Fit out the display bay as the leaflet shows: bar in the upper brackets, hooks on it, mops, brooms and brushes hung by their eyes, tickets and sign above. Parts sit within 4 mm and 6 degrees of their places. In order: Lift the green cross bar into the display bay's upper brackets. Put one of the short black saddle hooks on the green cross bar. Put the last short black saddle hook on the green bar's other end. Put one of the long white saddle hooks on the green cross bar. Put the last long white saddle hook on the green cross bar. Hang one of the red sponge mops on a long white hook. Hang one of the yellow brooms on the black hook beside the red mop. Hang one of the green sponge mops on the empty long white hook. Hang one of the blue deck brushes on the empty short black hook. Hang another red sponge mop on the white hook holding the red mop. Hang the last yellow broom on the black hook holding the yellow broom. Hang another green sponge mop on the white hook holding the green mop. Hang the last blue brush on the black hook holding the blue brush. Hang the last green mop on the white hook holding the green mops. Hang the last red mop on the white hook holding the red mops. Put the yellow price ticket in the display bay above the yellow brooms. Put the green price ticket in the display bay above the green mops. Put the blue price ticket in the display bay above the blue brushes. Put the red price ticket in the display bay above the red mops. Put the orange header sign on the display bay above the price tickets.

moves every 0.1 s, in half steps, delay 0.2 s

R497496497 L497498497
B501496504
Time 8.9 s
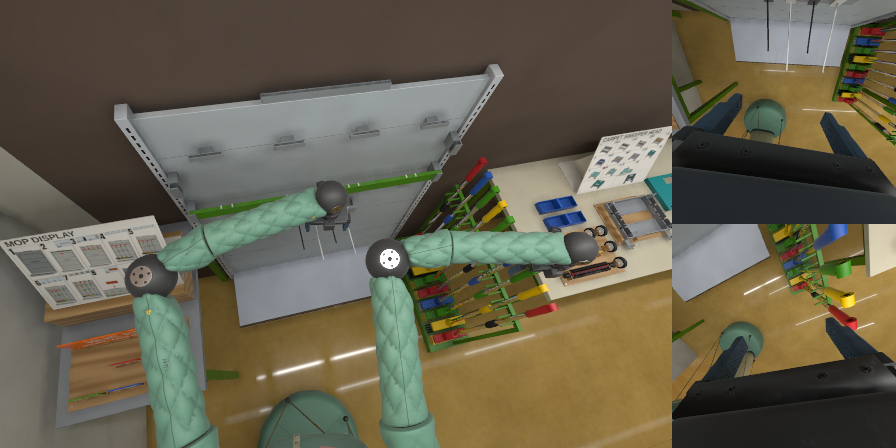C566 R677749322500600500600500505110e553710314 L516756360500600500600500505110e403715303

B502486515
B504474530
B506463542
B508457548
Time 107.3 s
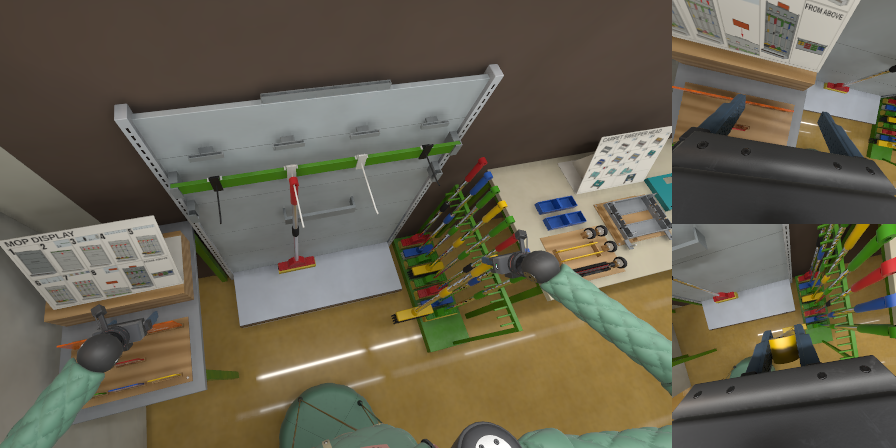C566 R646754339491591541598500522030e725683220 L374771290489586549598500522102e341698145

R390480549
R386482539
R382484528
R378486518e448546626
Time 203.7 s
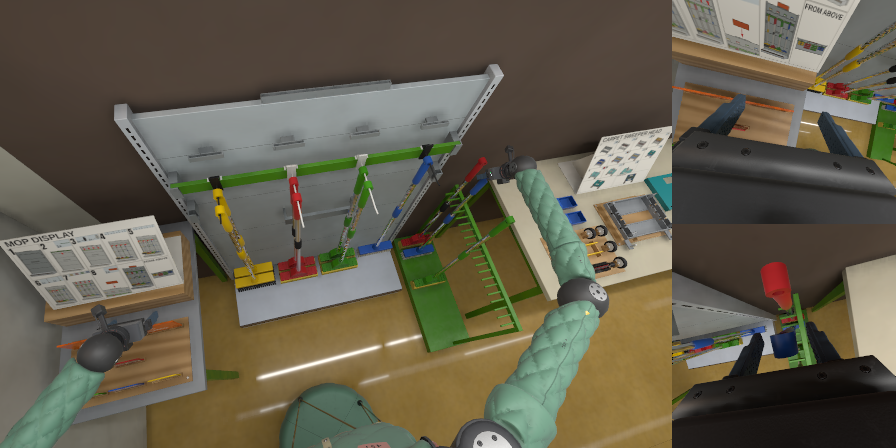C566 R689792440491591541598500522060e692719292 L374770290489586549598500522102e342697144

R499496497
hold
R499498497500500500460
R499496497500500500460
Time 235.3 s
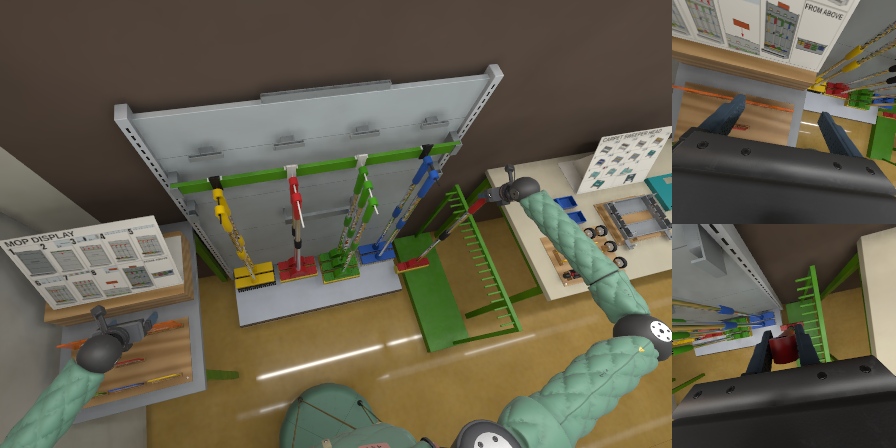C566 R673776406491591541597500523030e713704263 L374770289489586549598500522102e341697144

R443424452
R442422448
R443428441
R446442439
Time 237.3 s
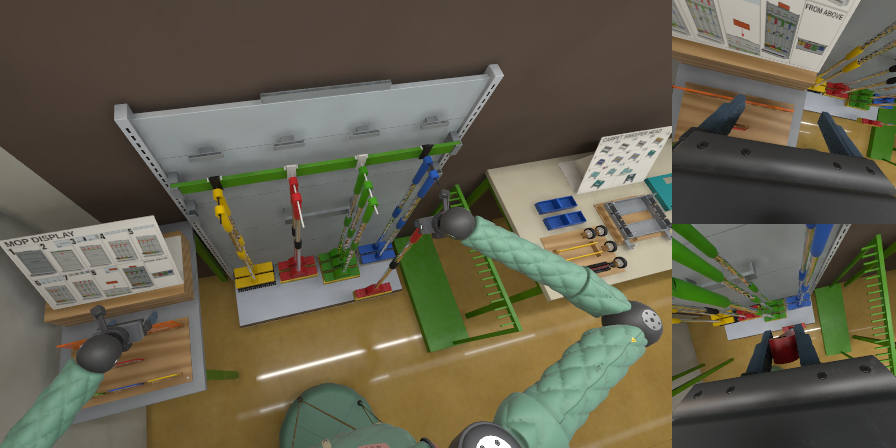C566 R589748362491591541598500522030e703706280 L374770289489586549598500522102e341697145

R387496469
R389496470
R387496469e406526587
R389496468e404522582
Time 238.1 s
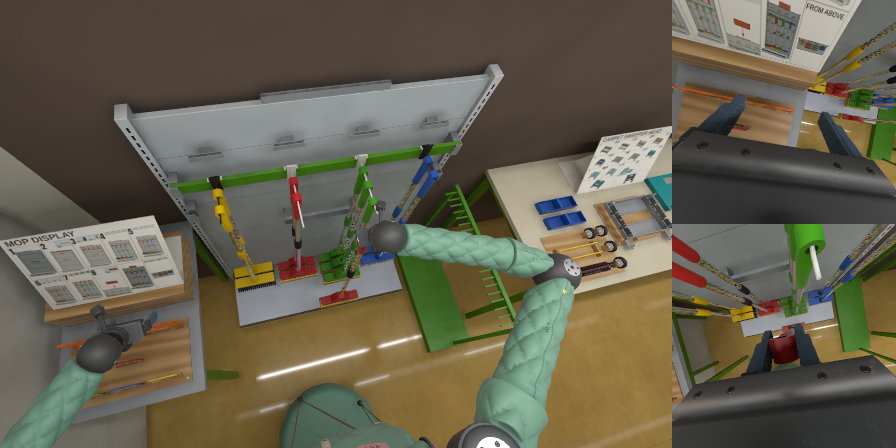C566 R541748351491591541598500522030e667716315 L374771289489586549598500522102e342697144

R397494471e388516555
R401494477e388512549
R407496493e396510541
R420496508e409508532
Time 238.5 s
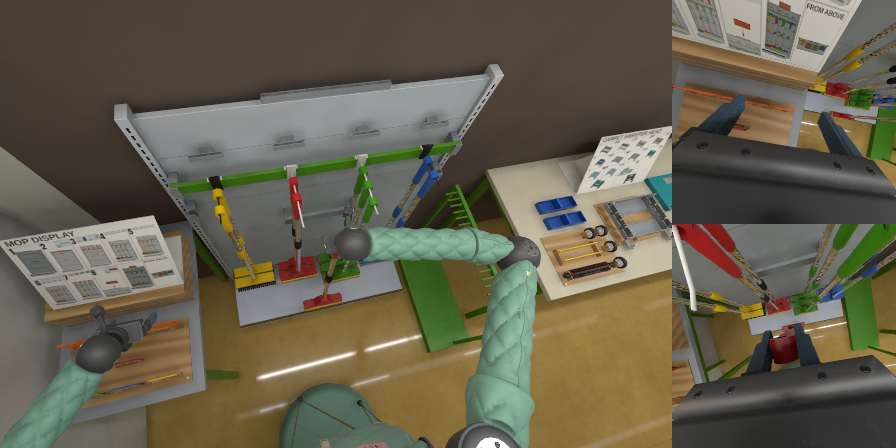C566 R518748346491591541598500522030e645719327 L374771290489586549598500522102e342697144

R437494518
R452494518
R470494513
R485494504
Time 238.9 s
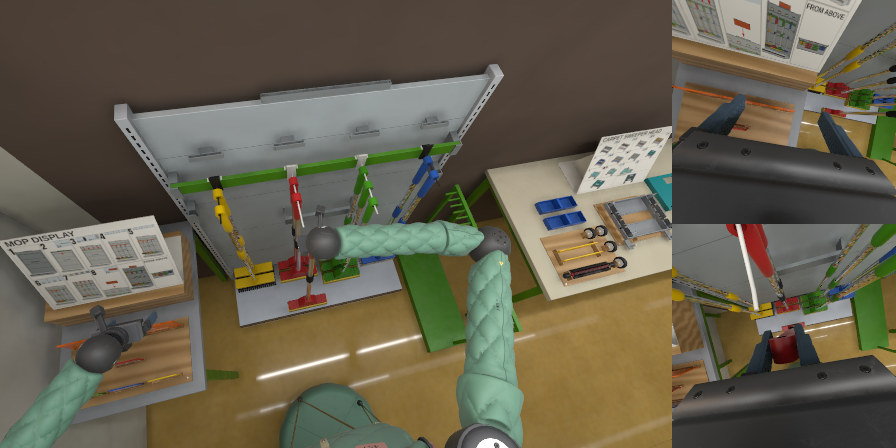C566 R502748348490591541598500522030e630720332 L374771290489586549598500522102e342697144

R496494500
hold
R502494496
hold
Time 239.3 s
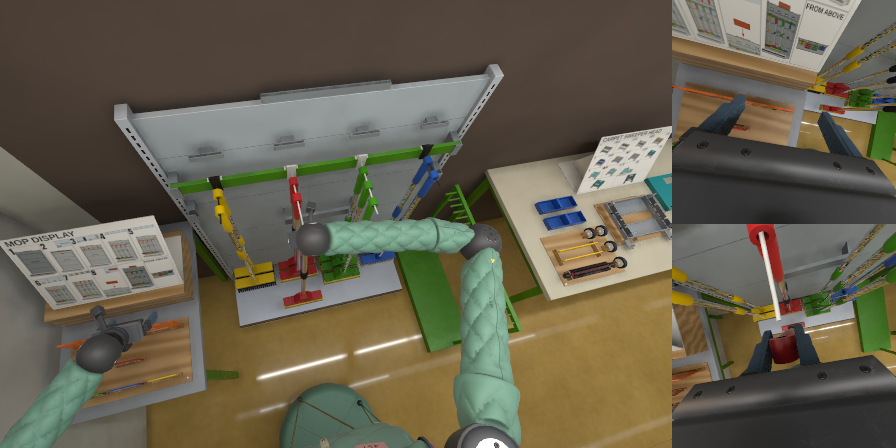C566 R498748350490591541598500522030e628720333 L374770289489586549598500522102e342697144

hold
hold
hold
hold
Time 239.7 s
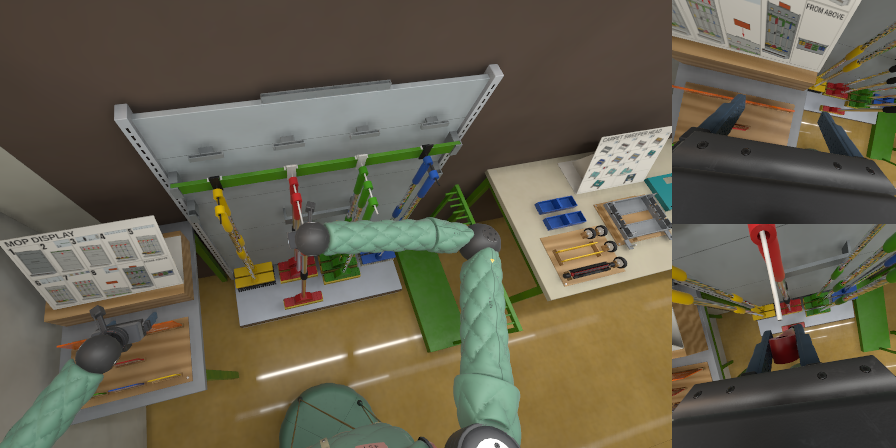C566 R498748350491591541598500522030e627720333 L374771289489586549598500522102e342697144

R507498499
R506498501
hold
hold
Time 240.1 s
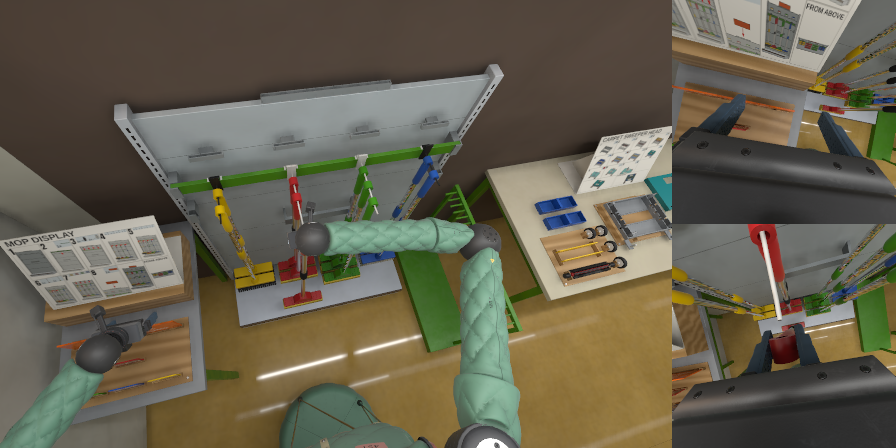C566 R498748350490591541597500522030e628720333 L374771289489586549598500522102e342697144

hold
hold
hold
R501494507
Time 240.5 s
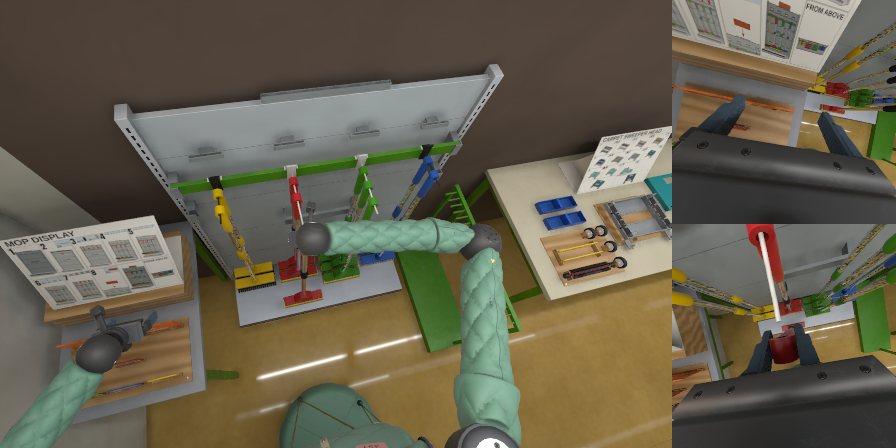C566 R498748350490591541598500522030e628720333 L374771289489586549598500522102e342697144

R499494517503500499500
R497494527
R496496533
R494496537
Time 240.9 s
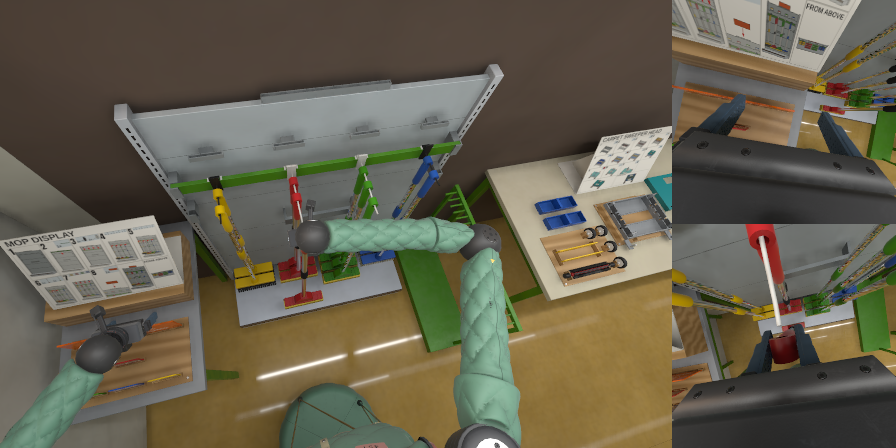C566 R498748353491591541597500522030e627720333 L374771289489586549598500522102e342697144

R492496538501500503500e485496504
R491498544e480498504
R491500549e478498505
R494502539
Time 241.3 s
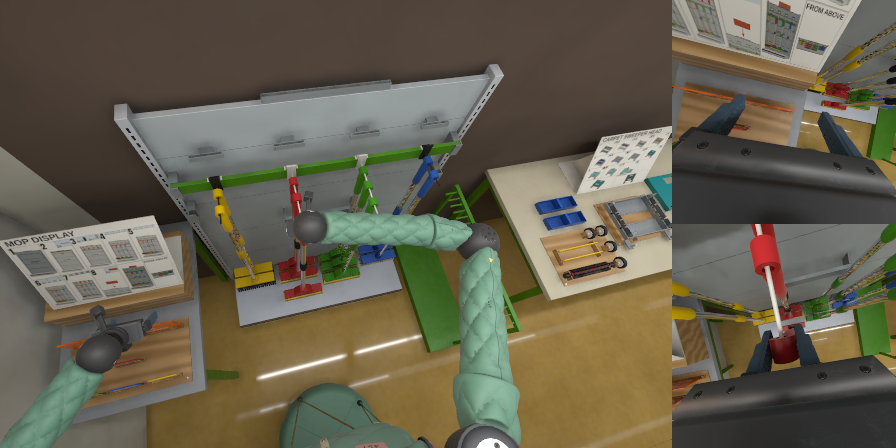C566 R496749361490590542597500522030e626719333 L374771290489586549598500522102e342697144

R497500525
R500500511
R502502501
hold
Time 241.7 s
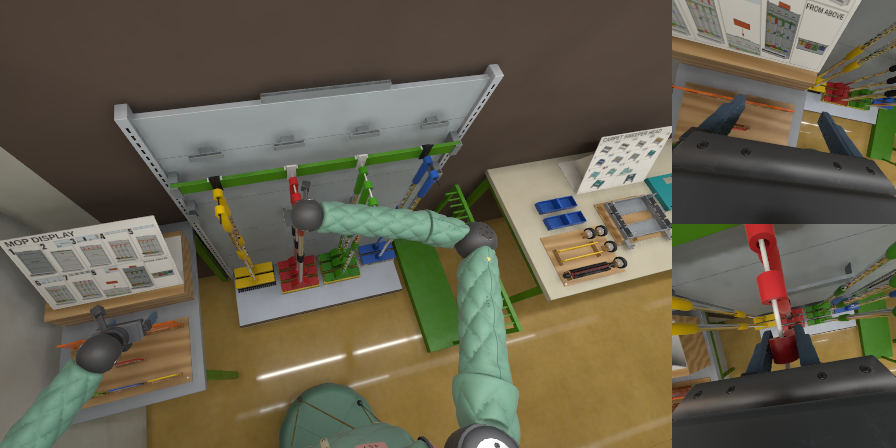C566 R494750369490590542597500522030e624719334 L374771290489586549598500522102e342697144

hold
hold
hold
hold
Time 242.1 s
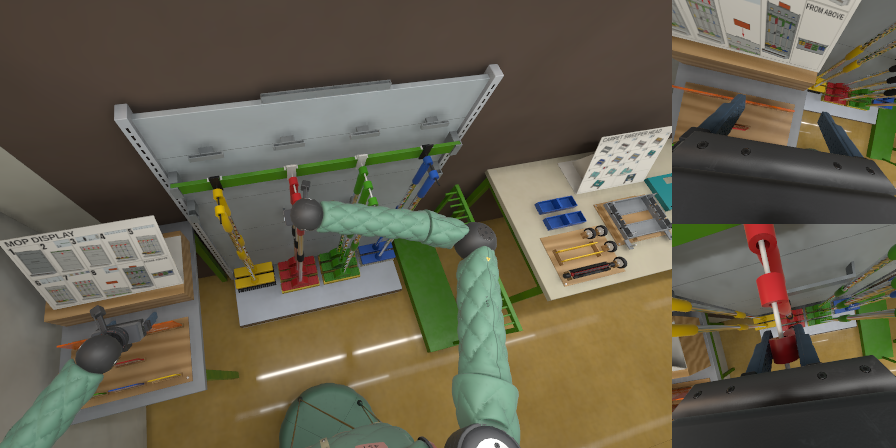C566 R494751369490590542597500522030e624720334 L374770289489586549598500522102e342697144

R504496500500500500500
hold
R503498497498500499530
hold
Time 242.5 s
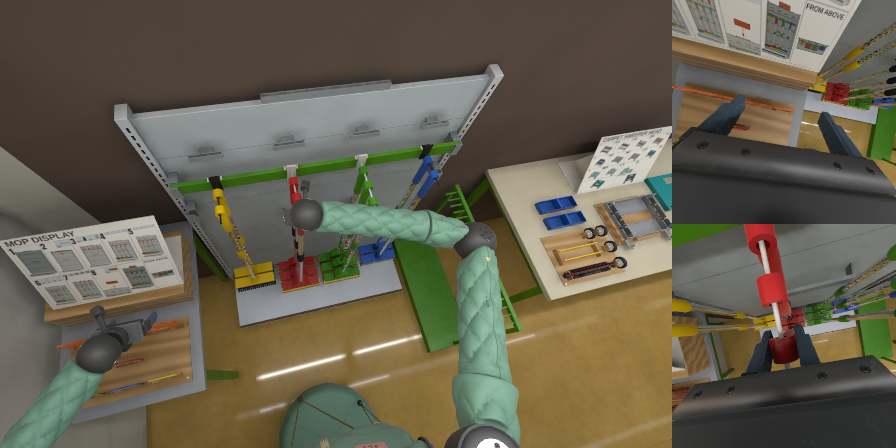C566 R494751369490590542597500522030e624720334 L374771289489586549598500522102e342697144

hold
hold
hold
hold
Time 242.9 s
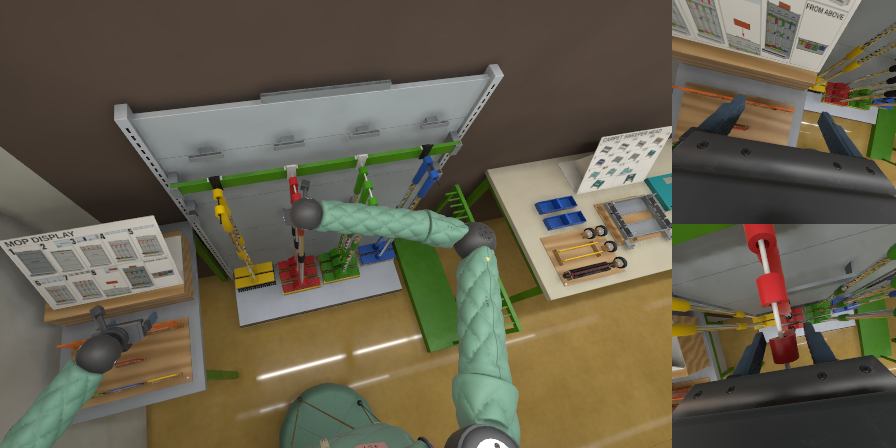C566 R494751369491591541597500522060e624720334 L374771289489586549598500522102e342697144

R503494497
R506482492
R507464484
R514440473502500501500
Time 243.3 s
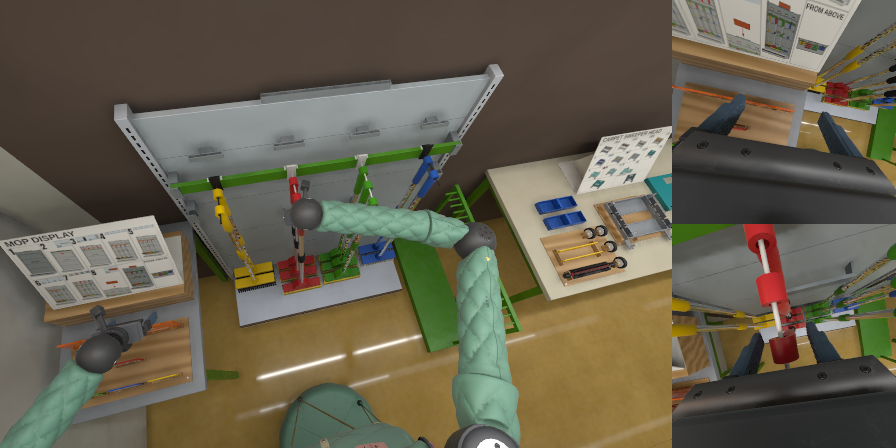C566 R494751369491591541597500522060e624720334 L374771289489586549598500522102e341697144

R527424464502498501500e510470502
R551434468504496502500e540472494
R577452475504494502500e566480484
R600474483505492504500e595492470
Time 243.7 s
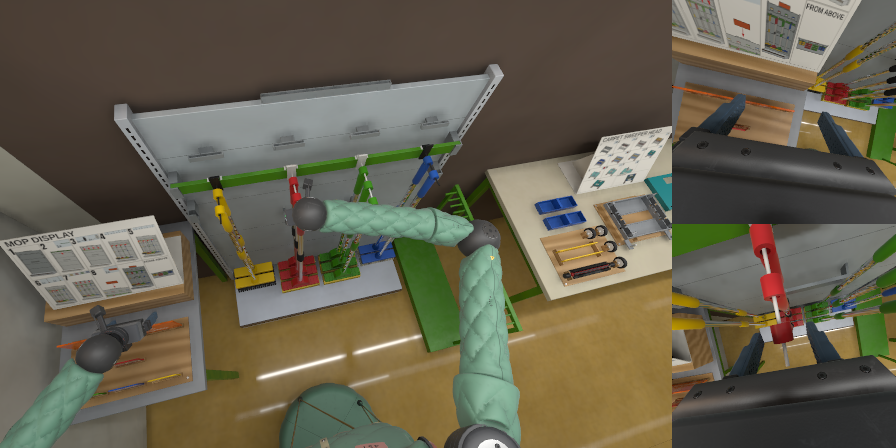C566 R498738363490590543597500523060e629713333 L374771289489586549598500522102e342697144

R610484490505490504500
R612490491505490502500
R613490492507490503500
R612490491507490503500
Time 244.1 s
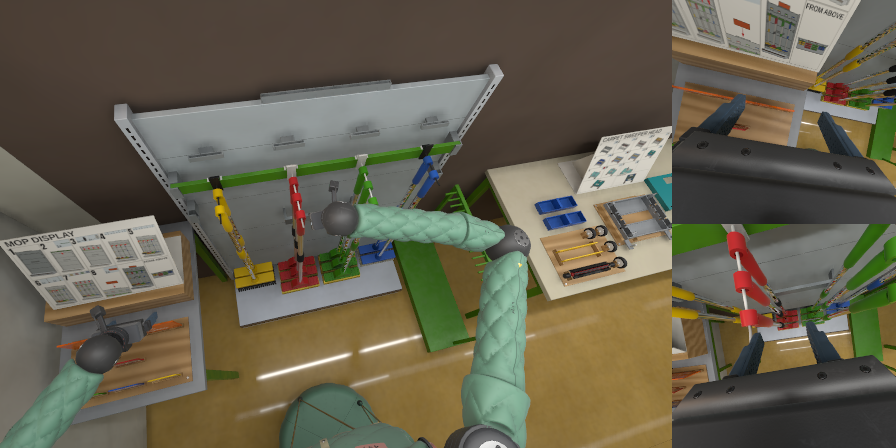C566 R518733360485588545596501529060e652712324 L374770289489586549598500522102e341697144

R614490490507490503500e613490428
R612490489506488505500e613482419
R613490492506488505500
R613490492507490503500
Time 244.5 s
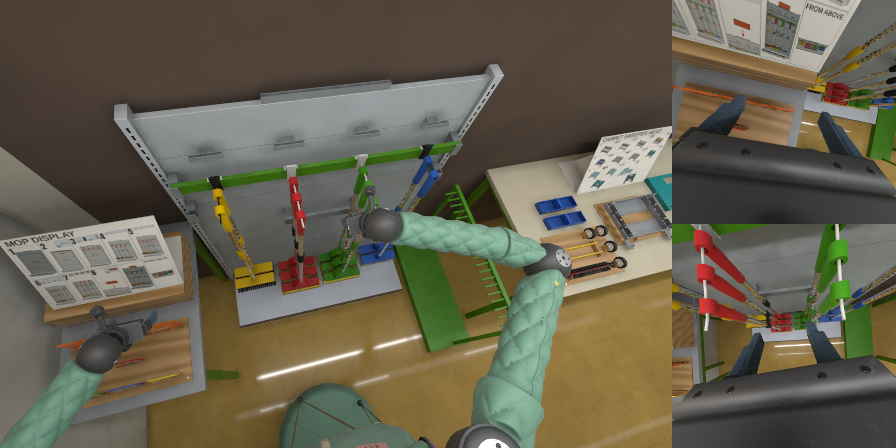C566 R538732358480585548593501536060e671711313 L374771289489586549598500522102e342697144

R613490492507490503500
R613490492505490502500
R613490492505490504500
R614490490506490505500
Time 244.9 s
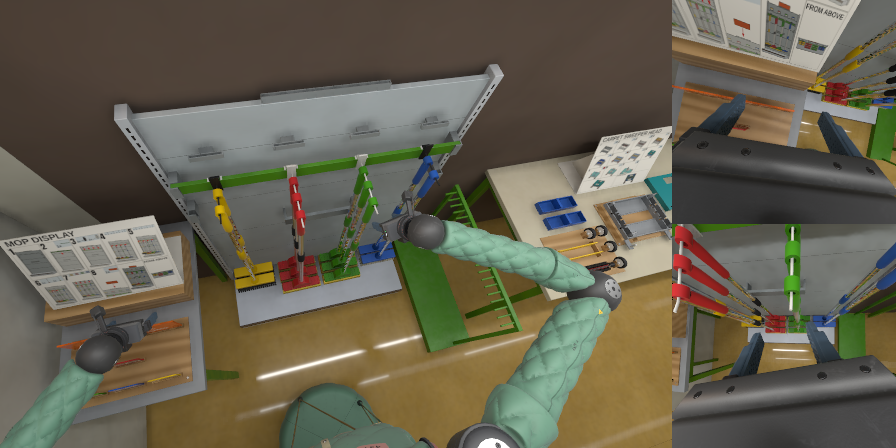C566 R564730356473581551590502544060e699705285 L374770289489586549598500522102e341697144

R614490490507490503500
R611490488507488503500
R614490490507488503500
R612492491506490505500
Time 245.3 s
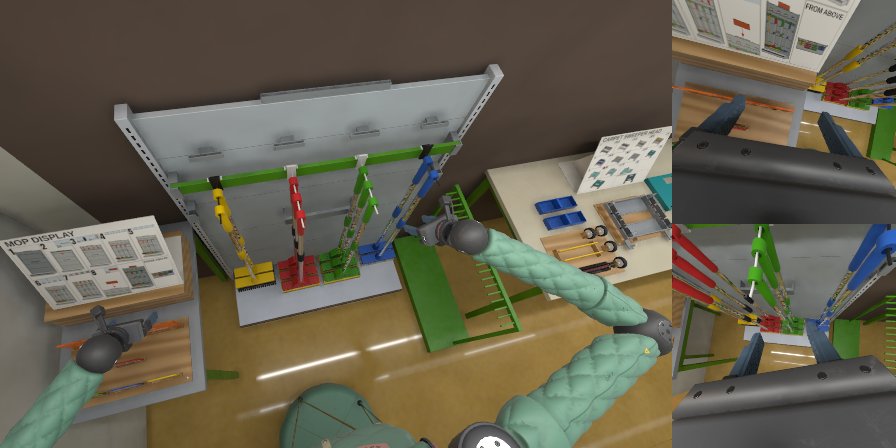C566 R584729354468579553587502550060e712700265 L374770289489586549598500522102e341697144

R612490491506490505500
R612490491507490503500e528460390
R612490491507490503500e519470399
R610490490507490503500e514474405
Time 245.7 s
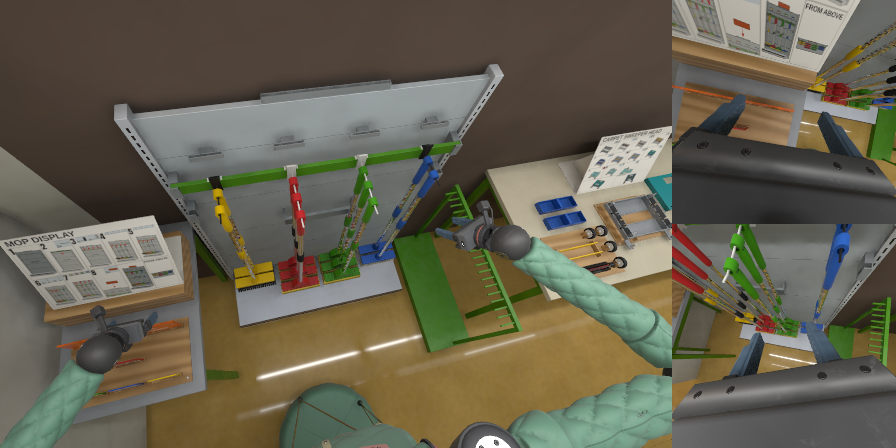C566 R611727351461574554582502558060e724687230 L374770289489586549598500522102e341697145

R608490489507490503500e508476414
R584492489505492502500e506488437
R562492493504494502500
R537494497502496501500
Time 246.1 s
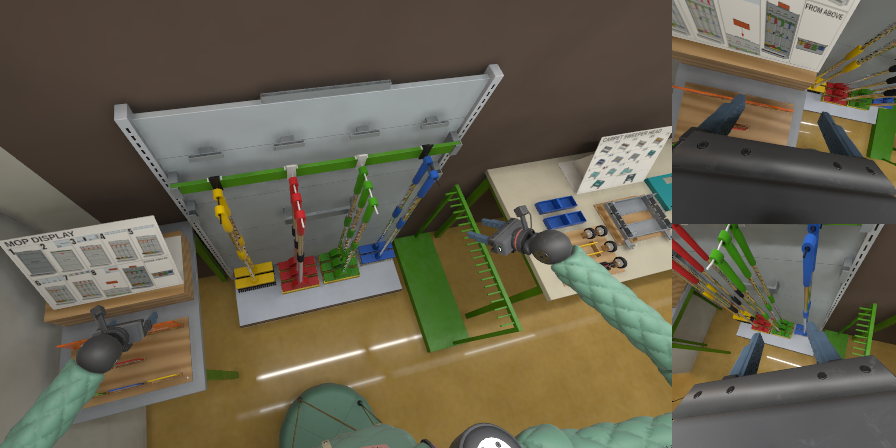C566 R634725349455571555577500563060e726682211 L374770289489586549598500522102e341697145

R517500497
R505496498
hold
hold
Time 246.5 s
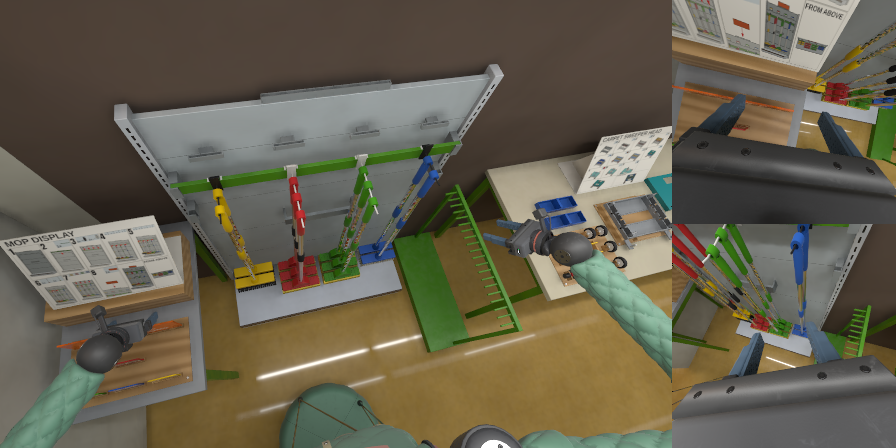C566 R640725349453570554576500565060e726682207 L374770290489586549598500522102e341697146

hold
hold
R499498497
R497498497
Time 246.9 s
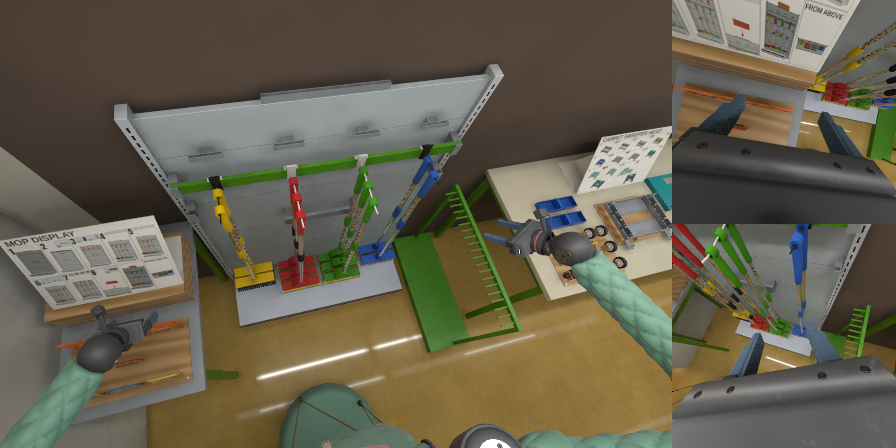C566 R640725348453570554576500565060e726682207 L374770289489586549598500522102e341697145

hold
hold
hold
hold
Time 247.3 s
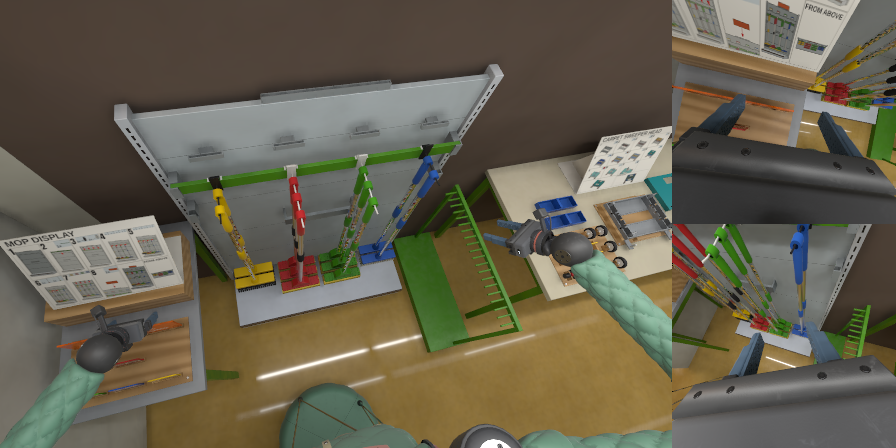C566 R640725348453570554576500565060e726682207 L374770290489586549598500522102e341697145

hold
B501495501
R499498497 B503488504
B506479508
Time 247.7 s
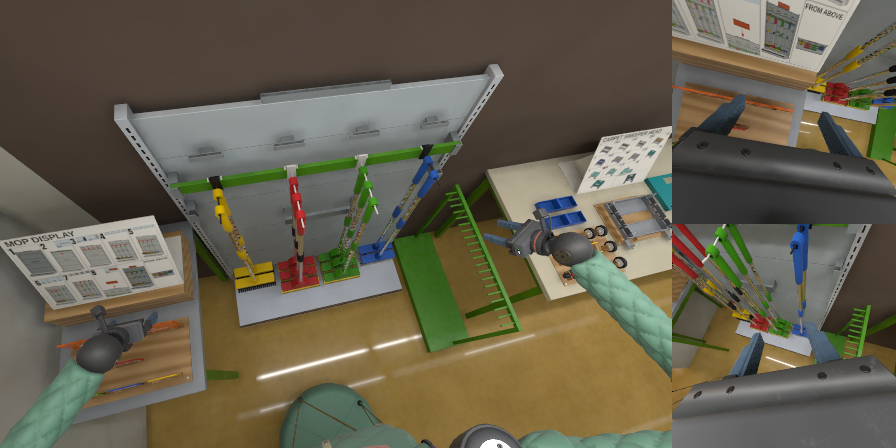C566 R640725348453570554576500565060e726682207 L374770289489586549598500522102e341697145

B508471511
B510464513
B512457515
B513452517
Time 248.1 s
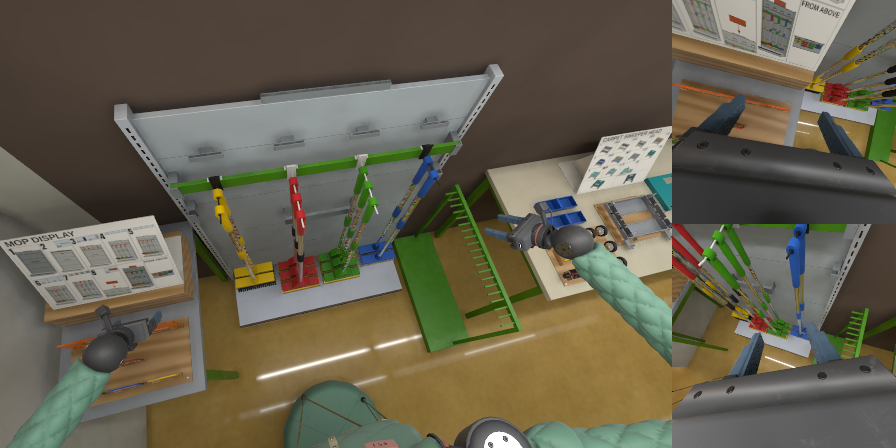C566 R643724356452570553574500567060e735682220 L380771290488586549597500525102e353697147

B514446520
B516443521
B516442521
B517440522
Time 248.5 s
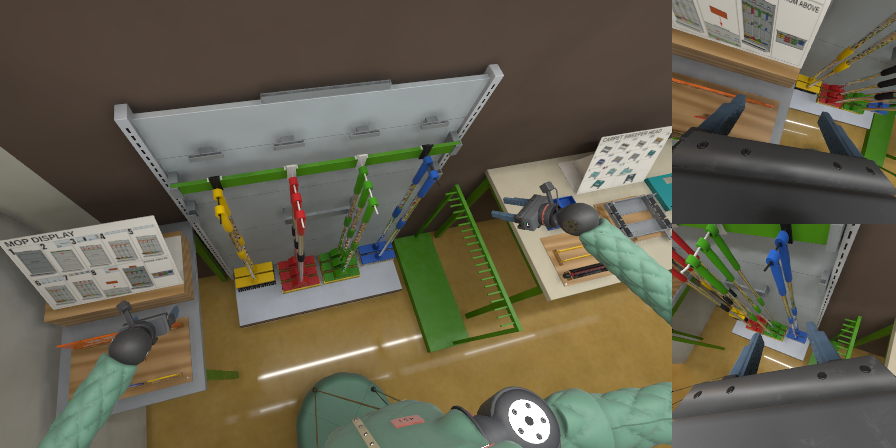C566 R651725370450570551571500570060e747682236 L390771293485586548596500529102e368697147

B517441523
B516443522
B515446520
B514448518
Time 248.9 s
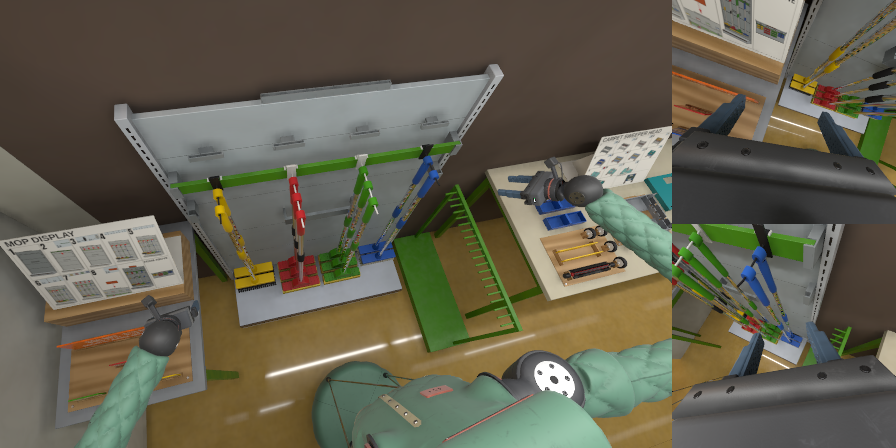C566 R661725393446570547566500575060e768682269 L407770297482586547593500536102e397697150

B512455516
B511461515
B508469512
B506476509
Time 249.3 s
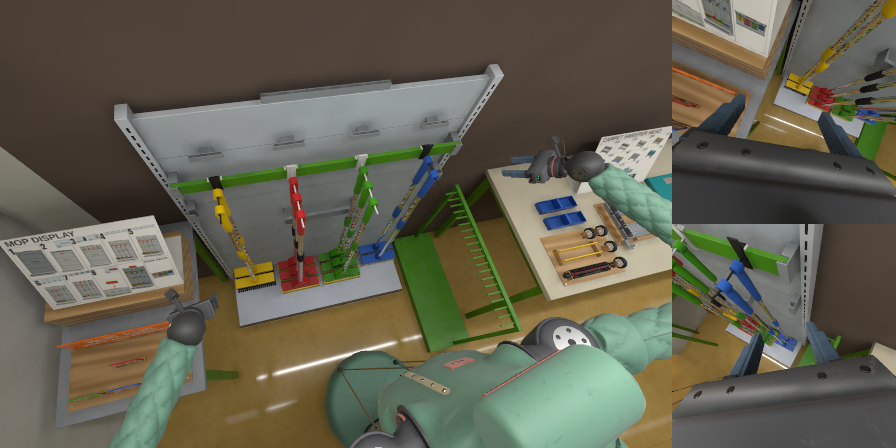C566 R668725411444570544562500579060e780682290 L419770302479586546591501541102e415697153

B504485505
B502493502
hold
hold
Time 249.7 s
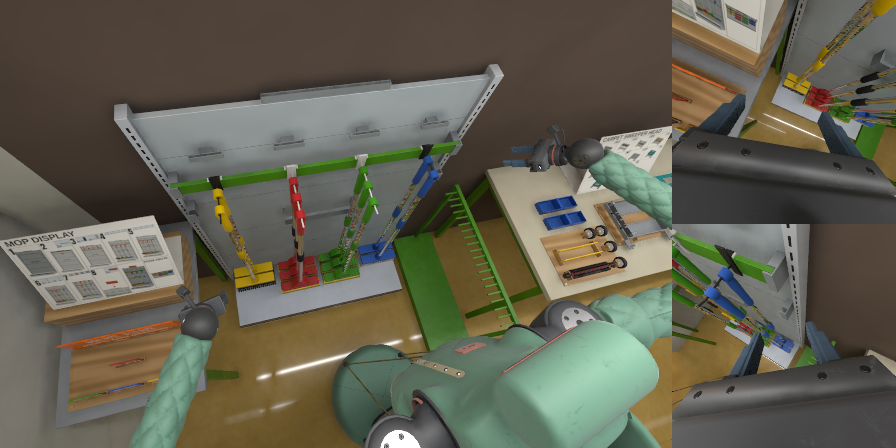C566 R671725418443570543560500580060e784682298 L424770303478586546591500543102e422697155

hold
hold
hold
hold
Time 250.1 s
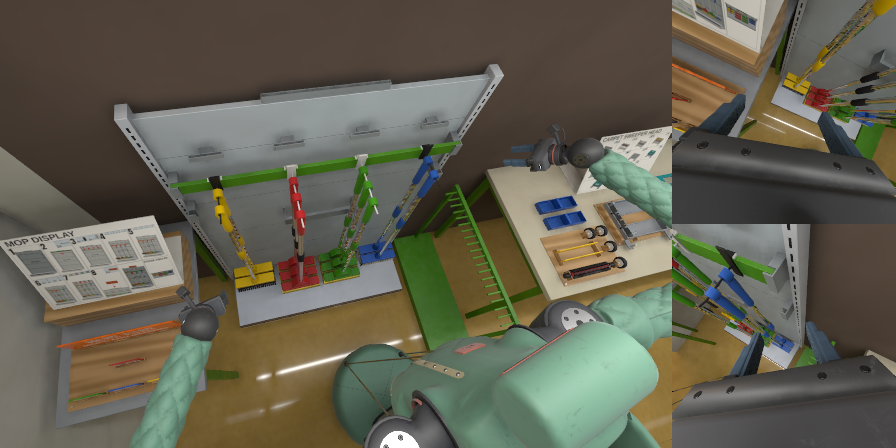C566 R670724417443570543560500580060e784682298 L423770303478586546590500543102e422697155

hold
R500496496 L500498496
hold
L494504489
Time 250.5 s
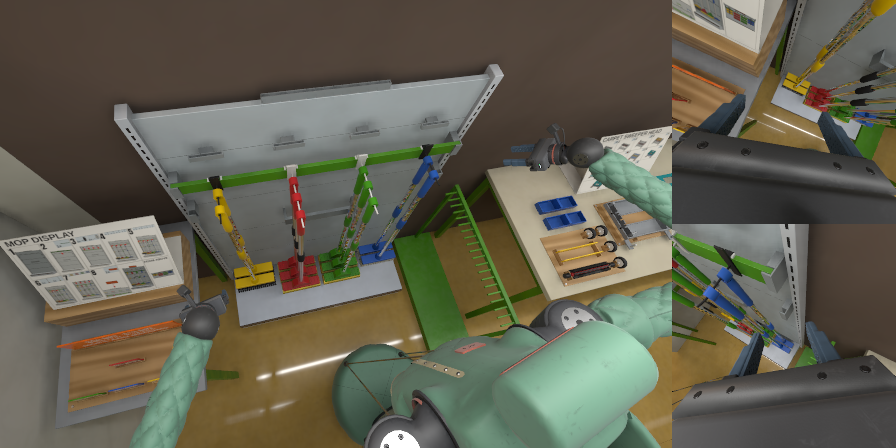C566 R670725418443570543560500580060e784682298 L424770303478586546591500543102e422697155

L488510482500502500500
L477524463500504500500
L465540445500506500500
L455550429498506499500
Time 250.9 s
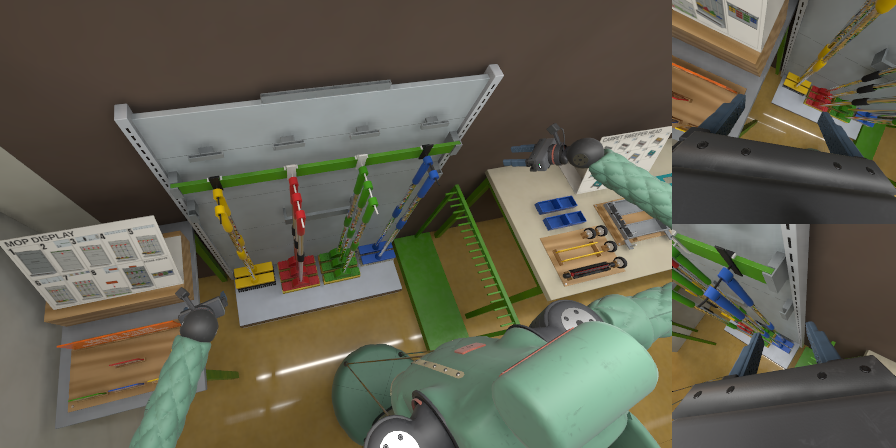C566 R670725418443570543560500580060e784682298 L422772301479586546591500542102e424696152

L451554423498508499500
L449556422498508499500
L451556423498508499500
L449556422498508499500
